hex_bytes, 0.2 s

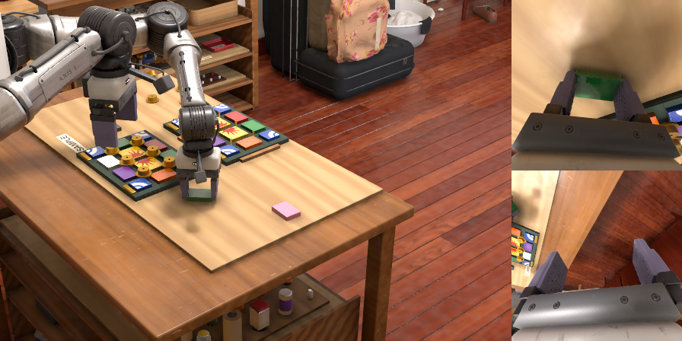R -247 633 1281, 0 100 0, -19 0 -98, 94. L -135 964 1613, 0 100 0, -100 0 8, 55. Base. Camera 991, 0 49 87, 100 1 0

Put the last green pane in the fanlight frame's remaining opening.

8008008008008008000007B18046EB7FD7FD7E57FA800800800
